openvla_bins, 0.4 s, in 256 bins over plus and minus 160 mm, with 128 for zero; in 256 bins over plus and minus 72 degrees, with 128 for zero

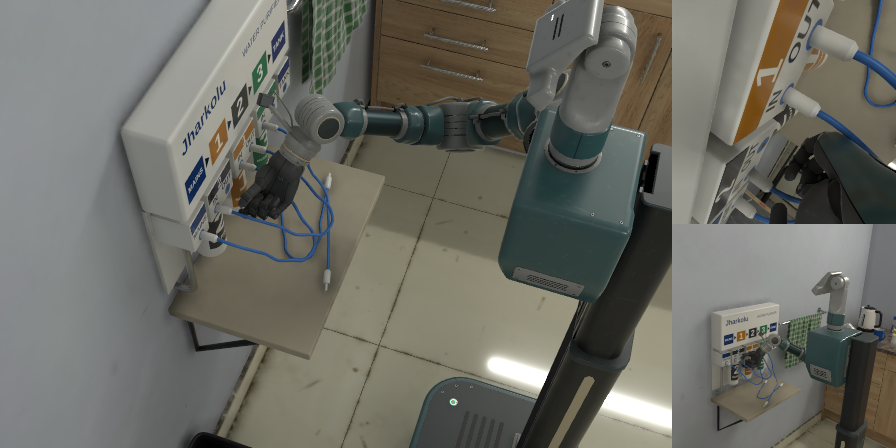R -174 -20 1519, -60 70 -38, -15 37 92, 14, tips 18 26 107, 17 67 108, 7 43 73, -10 41 63, -22 39 59. Camera 1436, 1 -60 -80

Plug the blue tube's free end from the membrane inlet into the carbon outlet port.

181 126 105 141 114 122 32 128 128 128 128 128 128 128 128 128 128 128 130 128 128 128
